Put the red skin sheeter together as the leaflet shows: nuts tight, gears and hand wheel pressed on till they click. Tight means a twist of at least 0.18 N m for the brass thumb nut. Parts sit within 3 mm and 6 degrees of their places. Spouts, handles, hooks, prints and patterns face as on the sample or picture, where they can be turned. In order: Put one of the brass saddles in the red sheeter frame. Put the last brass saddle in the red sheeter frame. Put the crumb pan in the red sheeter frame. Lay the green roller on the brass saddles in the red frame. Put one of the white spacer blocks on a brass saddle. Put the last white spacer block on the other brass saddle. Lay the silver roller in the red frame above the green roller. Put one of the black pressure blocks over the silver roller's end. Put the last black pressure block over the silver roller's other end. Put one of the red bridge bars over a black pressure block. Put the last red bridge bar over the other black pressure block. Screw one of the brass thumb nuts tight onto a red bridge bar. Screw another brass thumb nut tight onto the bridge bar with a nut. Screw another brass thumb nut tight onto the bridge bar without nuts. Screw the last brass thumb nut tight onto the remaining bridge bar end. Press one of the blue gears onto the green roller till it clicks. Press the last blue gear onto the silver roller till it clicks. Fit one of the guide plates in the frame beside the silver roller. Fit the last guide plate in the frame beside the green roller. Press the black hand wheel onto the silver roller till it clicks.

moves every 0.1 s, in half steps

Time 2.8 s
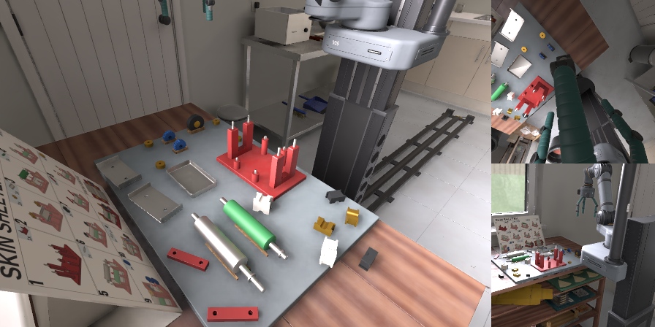C536 R465528452501600500434500576128e521448467

hold
B505500500
B518500500
B532500500
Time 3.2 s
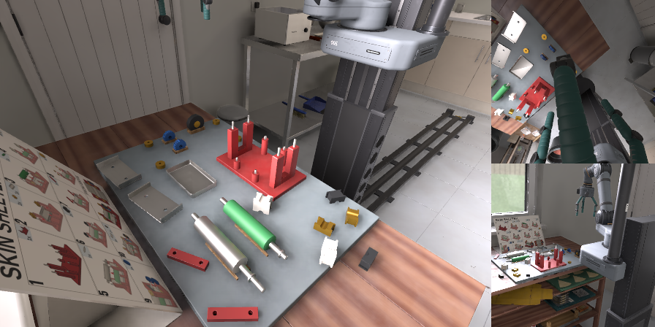C536 R462527449500600500434500576128e519448465

B537500500
B530500500
hold
hold
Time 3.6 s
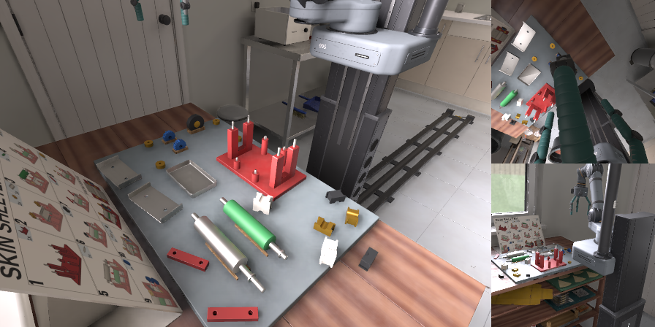C536 R453529441501600501434500576128e510448457

hold
hold
hold
hold
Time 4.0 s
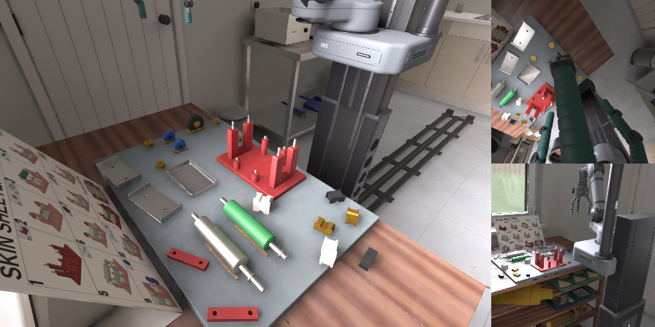C536 R454529442501600500434500576128e510448458

hold
hold
hold
hold
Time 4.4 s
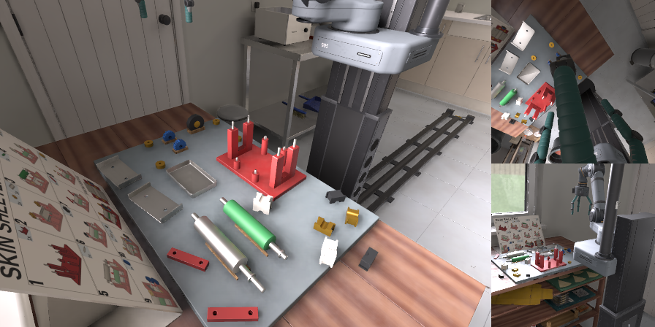C536 R454528442501600500434500576128e510448458

R504500496500498500460
R513500490500496500460
R531500472500492500460
R547502454500488500460
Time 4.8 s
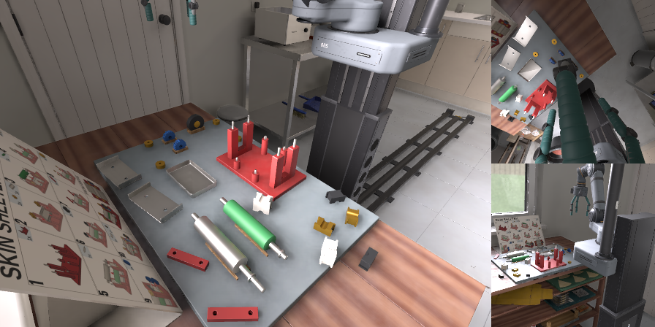C536 R458528438501600500431500573113e513447457

R562508441500482500460
R571512434500478500460
R577518431500478500460
R577524431502478500460
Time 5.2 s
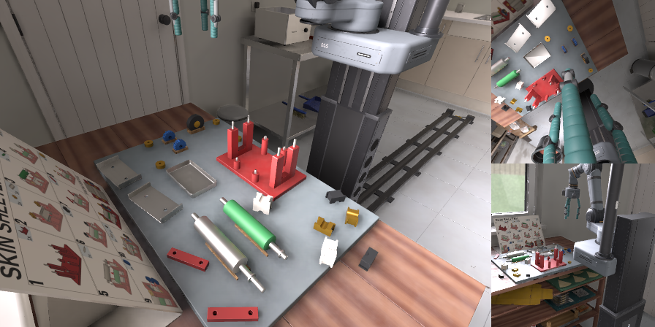C536 R474532424500600500421500561077e523443451

R575528429502478498463
R573532429500480498500
R573534431498480498500
R575532431500478500500
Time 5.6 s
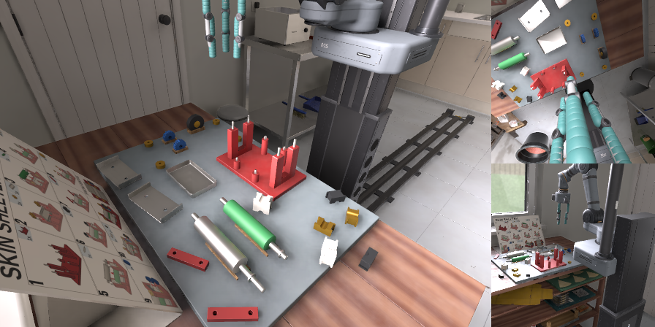C536 R490539409500600501412500547044e531442444

R575532431500478500500
R575534429500478498500
R573534431500478498500
R573534431498480500500
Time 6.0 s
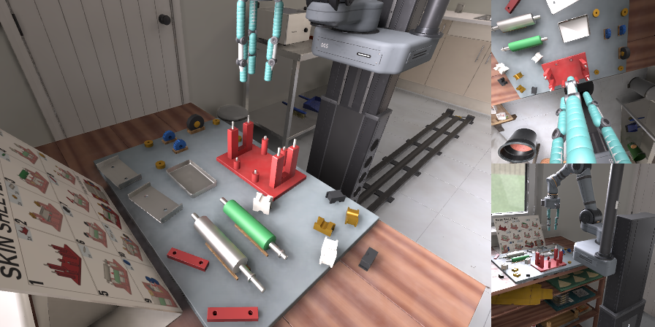C536 R506546393500600501405500532045e537443435

R575534431498480500500
R575534431500478498500
R575534431500478498500
R573534431498478500500
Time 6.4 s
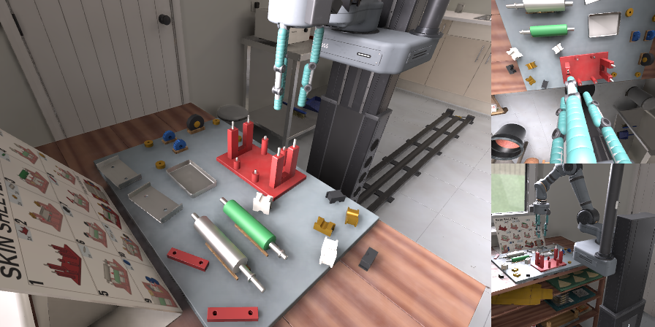C536 R523554378500600502401500516045e543445422

R573534431498478500500
R575534431498478500500
R575532431498478498500
R575530429498480498500
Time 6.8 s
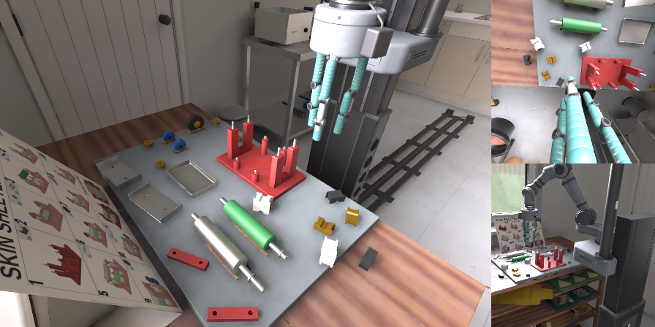C536 R539561363500600501400500500045e550450409

R575528431500480500500
R573522431500478500500
R565516438498480500500
R555510450498484498500
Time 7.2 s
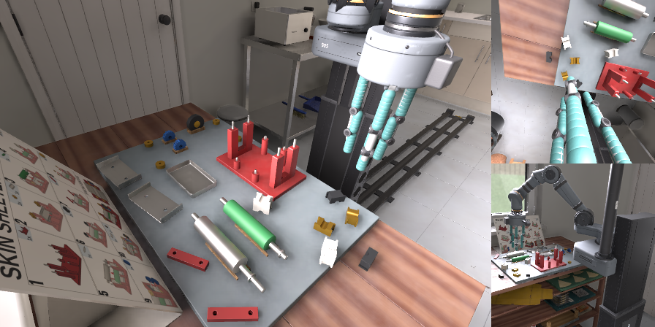C536 R554566349500600502401500485045e559457397

R535506468498490498500
R516502484
R503500494498498500500
hold
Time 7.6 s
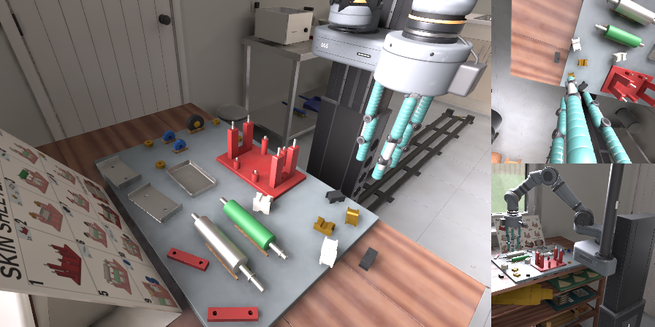C536 R557566346500600501402500481045e562459394

hold
hold
R500508500e500506500
R500520500e500520500
R500534500e500534500
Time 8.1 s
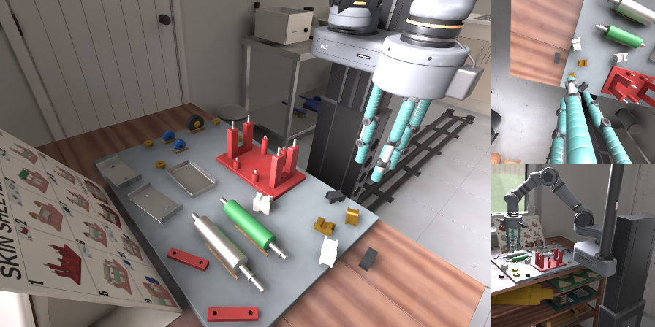C536 R557568346500600501402500481045e562461394

R500544500e500542500
R500552500e500546496
R500548500e500544498
R500544500e500542498
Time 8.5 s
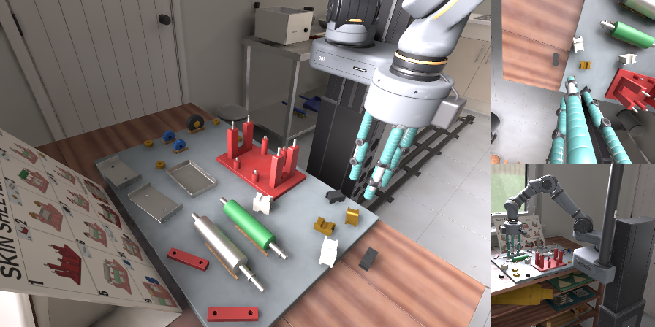C536 R557579346500600501402500481045e562471393

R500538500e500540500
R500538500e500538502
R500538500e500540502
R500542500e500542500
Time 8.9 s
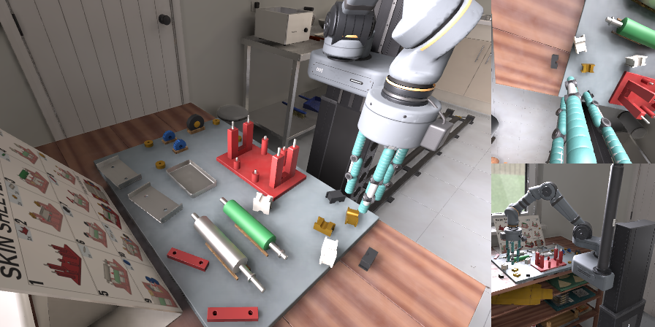C536 R557588346500600501402500481045e562480393

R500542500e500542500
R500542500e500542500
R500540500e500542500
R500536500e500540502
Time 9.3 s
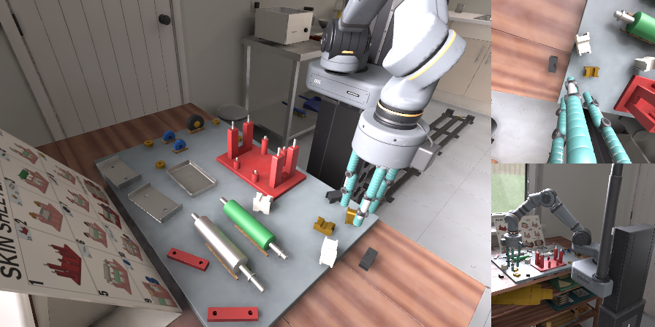C536 R557597346500600501402500481045e562489393

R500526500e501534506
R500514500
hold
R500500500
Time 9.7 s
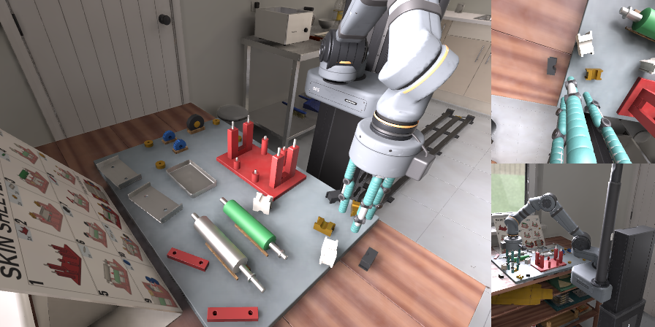C536 R557600346500600501402500481045e562493394

hold
hold
R504502504
R509500511
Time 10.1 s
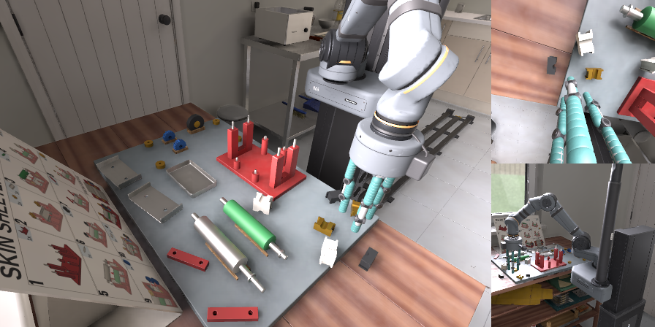C536 R558601347500600501402500481045e562493394

R516498520
R521498528
R519500524
R512500515
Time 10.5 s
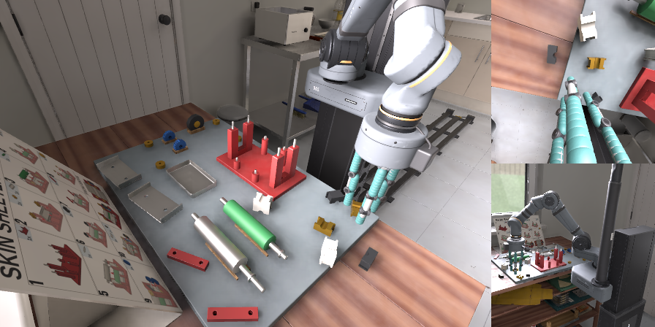C536 R562600352500600501402500481045e564490397

hold
hold
R500502500
hold
hold
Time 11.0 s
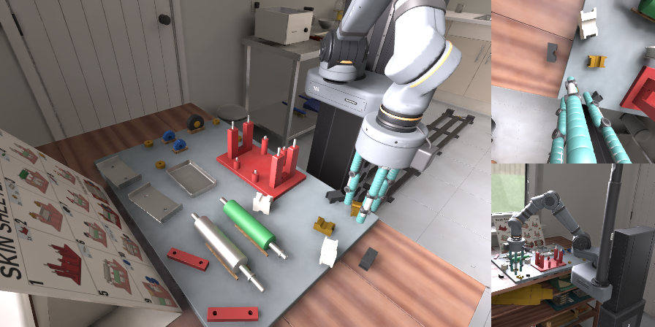C536 R562600352500600501402500481045e565490398

R500504500
R500512500
R500524500
R500532500
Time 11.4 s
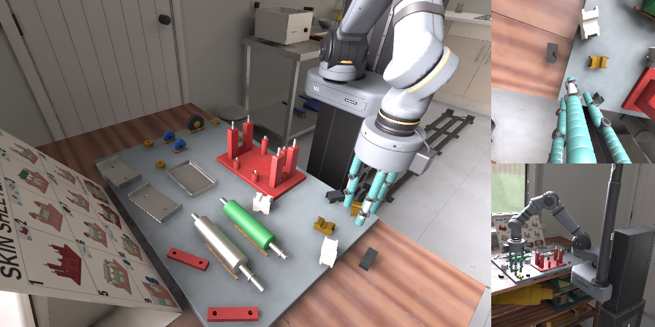C536 R562603352500600501402500481045e564491396

R500528500
R500516500500500500472
R500508500
hold
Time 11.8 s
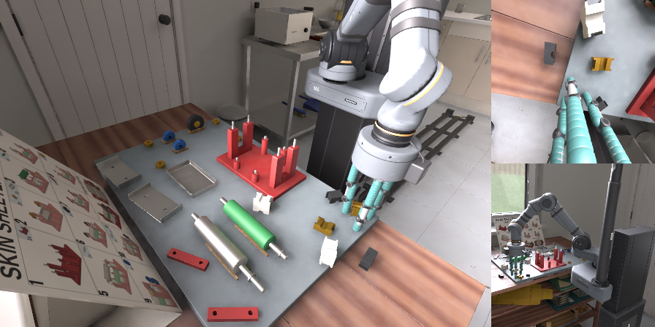C536 R562607352500600502402500481039e564493394

hold
hold
hold
hold
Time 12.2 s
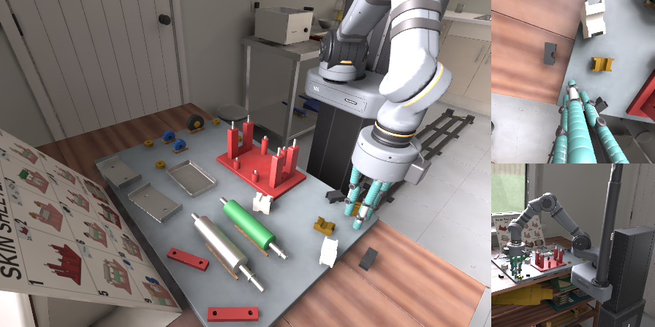C536 R562607352500600501402500481028e564493394

hold
R500494500
R498484502
R491460507500504500500
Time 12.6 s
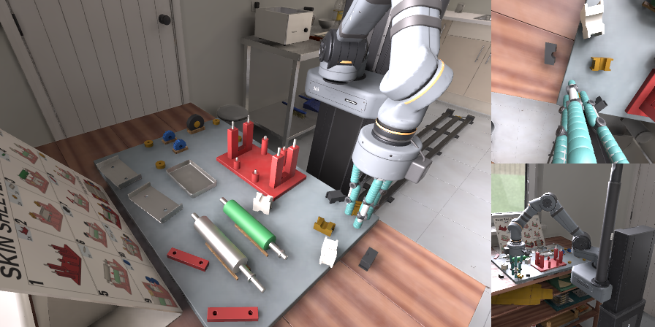C536 R562606352500600501402500481028e564492395

R478440515500508500500
R459430525502514500500
R444430535502518500500
R436432537502522500500
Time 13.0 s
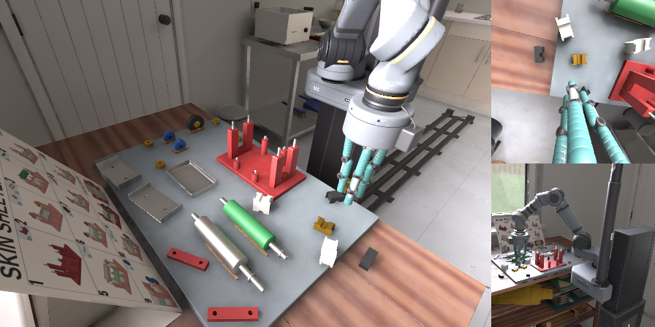C536 R554592357500600501400500491028e560485405

R430434542502522500500
R430438542502522500500
R428442542500524500500
R423454545502526500500
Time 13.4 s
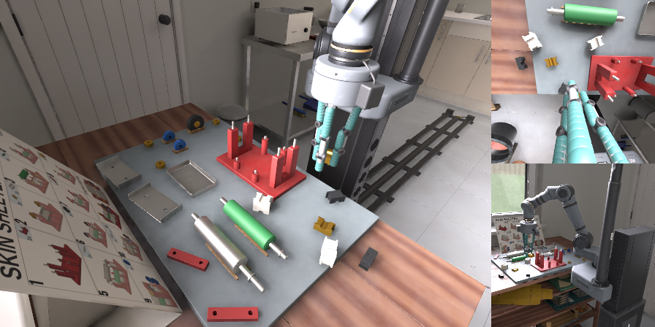C536 R539578366501600501400501508028e553479417

R421470547502526500500
R424486543502524500500
R438500537500520500500
R459516525500514502500
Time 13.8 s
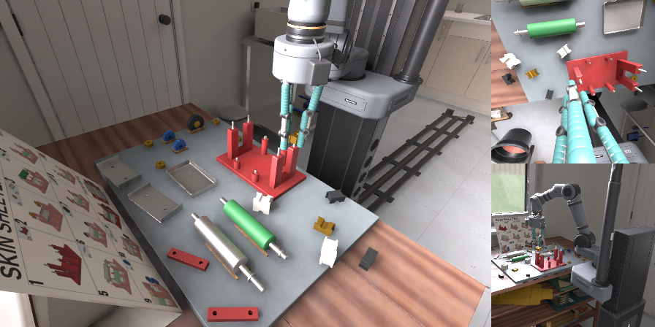C536 R523574375502600501403501526028e546478424

R478530515500508502500
R491530505
R498522500
R500510500
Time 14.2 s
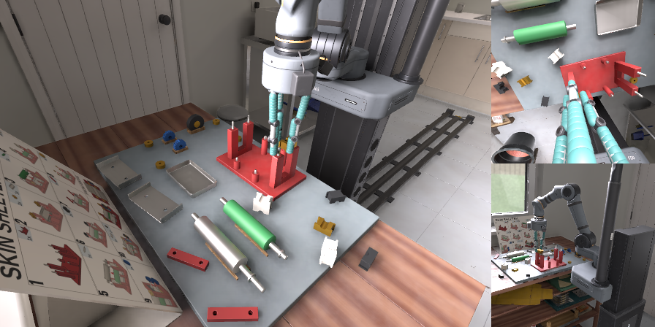C536 R520580377501600501404500529028e544479423

R500502500500500500500
hold
hold
R500500500500502500500
R500502500
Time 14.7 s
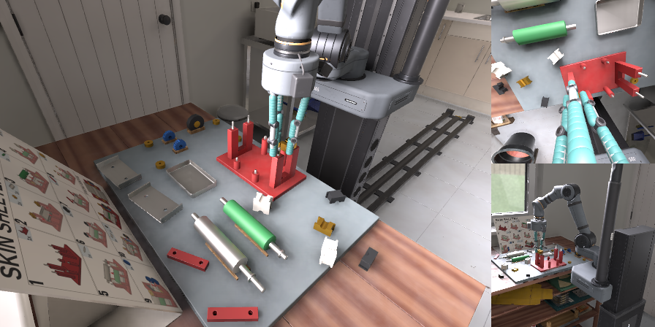C536 R520580377501600501405500530028e543479423

R498502498500504500500
R498502498
hold
R500504500
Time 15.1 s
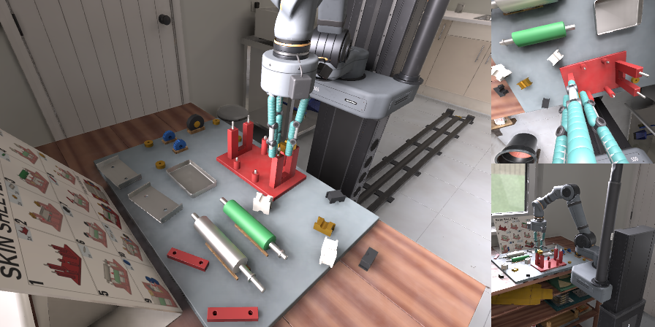C536 R519581377501600501405500531028e543479422

R500506500
R500508500
R500508502
R502508502
